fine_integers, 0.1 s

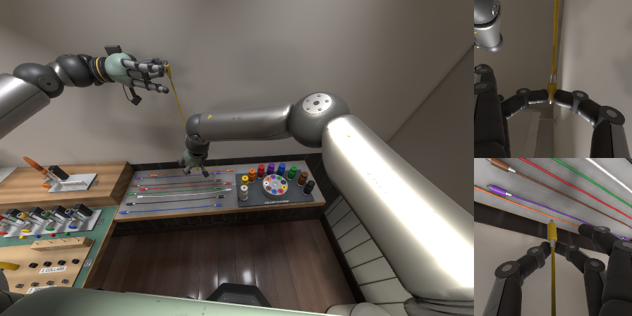R 595 233 980, 37 30 -88, -65 76 -1, 0, tips 0 -10 145, 23 41 147, 0 6 146, -23 41 147. L 597 237 1364, 18 -98 0, 98 18 0, 5, tips 0 10 130, 23 -85 143, 0 -13 131, -23 -77 145. Base. Camera 136 10 1513, 69 6 -72, 8 -100 0
59537,23302,98023,-9271,24931,2203,0,0,-961,14473,2303,4124,14668,0,642,14575,-2303,4124,14668,59673,23681,136416,10757,12823,-10759,545,0,1031,12969,2303,-8460,14275,0,-1284,13102,-2303,-7741,14531,0,0,0

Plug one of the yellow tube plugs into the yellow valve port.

59540,23316,98021,-9273,24931,2203,0,0,-1206,14444,2303,4105,14664,0,861,14604,-2303,4105,14664,59674,23667,136421,10758,12822,-10759,0,0,50,12273,2303,-8871,13951,0,34,12369,-2303,-7743,14543,3,3,-4
